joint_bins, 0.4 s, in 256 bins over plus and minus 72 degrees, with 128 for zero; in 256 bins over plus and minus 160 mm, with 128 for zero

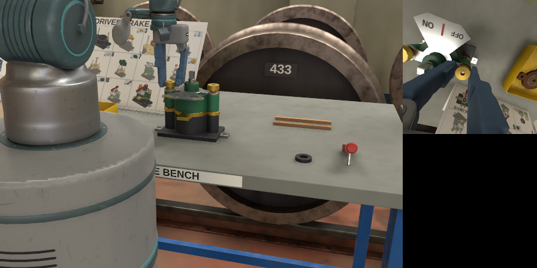R joints 17 26 118 0 35 -6, 477 -134 987, 0 0 -100, 19 98 0, 29. Torso joints 247. Camera -670 -273 1251, 94 3 -33, 4 -100 1

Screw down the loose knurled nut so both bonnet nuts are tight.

129 129 126 129 129 173 47 128
